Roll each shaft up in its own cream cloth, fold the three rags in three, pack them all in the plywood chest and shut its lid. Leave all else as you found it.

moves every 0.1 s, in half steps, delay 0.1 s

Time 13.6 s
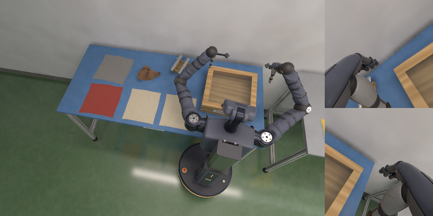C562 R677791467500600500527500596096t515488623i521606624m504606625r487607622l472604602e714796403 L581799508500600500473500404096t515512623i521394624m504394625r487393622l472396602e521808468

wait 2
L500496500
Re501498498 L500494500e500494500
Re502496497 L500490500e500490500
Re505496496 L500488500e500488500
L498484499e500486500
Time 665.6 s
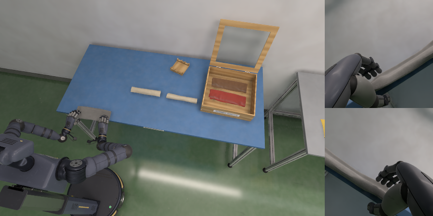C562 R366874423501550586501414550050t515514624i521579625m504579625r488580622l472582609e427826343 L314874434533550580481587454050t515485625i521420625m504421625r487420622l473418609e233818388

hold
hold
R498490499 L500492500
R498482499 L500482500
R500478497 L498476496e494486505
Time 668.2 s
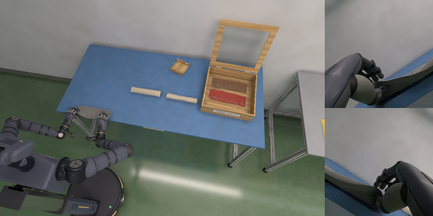C562 R367864425501550586501414550017t516532623i521562625m504566625r488562622l472564609e430821343 L314864435533550580481587454017t516468623i521436625m504435625r487437622l472435609e230813390

Li500499500
hold
hold
Lm500500499
R502500501494500501500 L499500502493500502500
R502500504482500504500e509482505 L501500506481500505500
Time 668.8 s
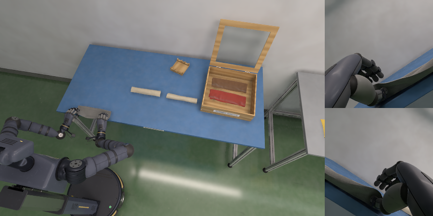C562 R366864425501551586501414551022t515528624i521565626m504565626r488566622l472568609e431821343 L315864435533551580480586453022t515471624i521435625m504435625r487434622l472432609e229812390

R502500507469500507500 L502500507471500505500
R501500506467500507500 L501500506467500507500e487464510
R501500506467500507500 L501500506465500509500
R502500507465500509500 L502500507465500509500
R502502507465500509500e510466513 L502502507467500507500
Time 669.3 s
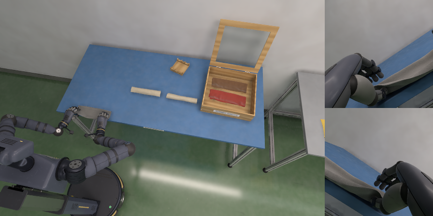C562 R367865426498570571505429570022t515528624i521565626m504565626r488566622l472568609e434816344 L315865436530571564477571433022t515472624i521435625m504435625r487434622l472432609e227805391

R502502507467500507500 L502502507467500507500
R502502507467500507500 L501502508467500507500e500458513
R501502506467500507500 L499502507468500508500
R501504506467500507500 L501504506467500510500
R499506507467500507500 L502504507465500509500
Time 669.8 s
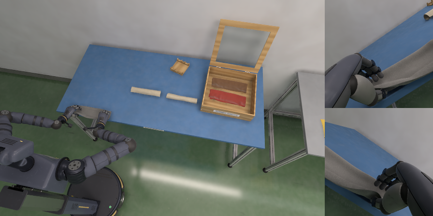C562 R367867427492590542509458590022t515528624i521565626m504565626r488566622l472568609e436805348 L315867437524590536472542413022t515472624i521435625m504435625r487434622l472432609e226793395

R501504508465500509500e496462525 L502504507467500507500
R502504507465500509500 L501506506465500509500
R504506505467500507500 L501508506465500509500e525448517
R502510504467500507500 L501508506467500507500
R500506503472500506500 L502504504472500506500
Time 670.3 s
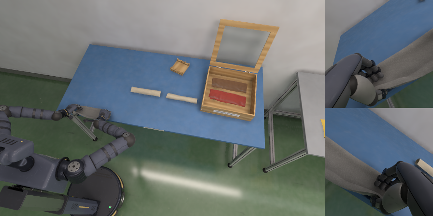C562 R367869427486598512511489599022t515528624i521565626m504565626r488566622l472568609e434796355 L315869438518598505471510405022t515472624i521435625m504435625r487434622l472432609e232781399

R500502500485500503500
hold
L498502499
R500504500
hold
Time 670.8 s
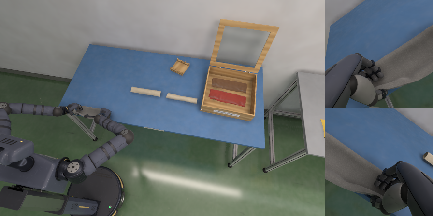C562 R367869427484599503511499599022t515528624i521565626m504565625r488566622l472568609e434794356 L315869438516599496470501405022t515472624i521435625m504435625r487434622l472432609e233779400

hold
Rt500504501i500494500m500495500r500495500l501495500 L500502500t500496500i500503500m500504500r500505500l500505500
R500506500 L500504500
Rt500504500i500494500m500495500r500495500l500495500 Lt500496500i500503500m500504500r500505500l500505500
Rt500506500i500494500m500496501r500495500l500495500 Lt500496500i500503500m500504500r500505500l500505500
Rt500506500i500494500m500496501r500495500l500495500 Li500503500m500504500r500505500l500505500
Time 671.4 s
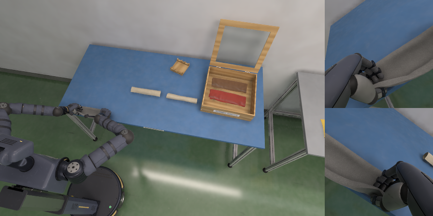C562 R367869428484599503510499599013t515532625i521559626m504560625r488560621l472563609e434794356 L315869438516599497470501404014t515468624i521438625m504439625r487439622l472437609e234779400

Ri500493500m500495501r500495500l500495500 Lt500496500i500503500m500504500r500505500l500506500
Rt500507499i500493499m500494500r500495500l500495500 Lt500496500i500504500m500504500r500505500l500506500
Rt500508499i500492498m500499499r500495500l500495500 Lt500495500m500504500r500505500l500506500
Rt500509499i500493498r500495500l500495500 Lt500495500i500504500m500505500r500505500l501506500
Rt500508498i500496499m500497499r500494500l500493500 Lt500494499i500504500m500505500r500506500l501506500
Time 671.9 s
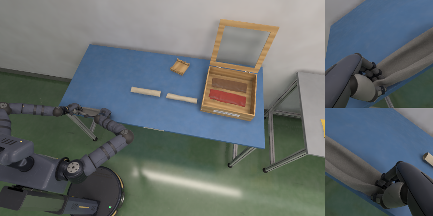C562 R367869427484599503510499599003t516536626i521551626m504556625r488553622l472555609e434794356 L315869438516599497470501405006t515465625i521443625m504444625r487446622l472446609e234779400

R501506498t500514495i499492497m500494499 Lt500493499i500504500m500505500r500506500
Rt501520492i499489496m500492498 Lt500492499i500505500m500506499
Rt501521492i499488495 Lt500497499i500506500m500506499
Li500507499m500502499
Li500508498
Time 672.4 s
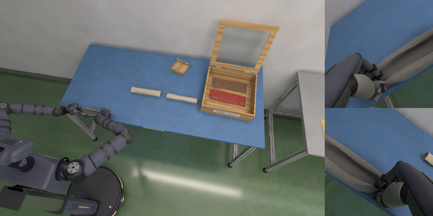C562 R367869427483599503510499599000t516539625i523551626m504550624r488548622l472549609e434794356 L315869438516599497470502405001t516464626i522446627m504449626r487452622l473451609e234779400

Lt500488497i499505498m500503499
Lt501480494i498507497m501505498
Lt502475492i498509496m501506497
hold
Lm500506497
Li499510496
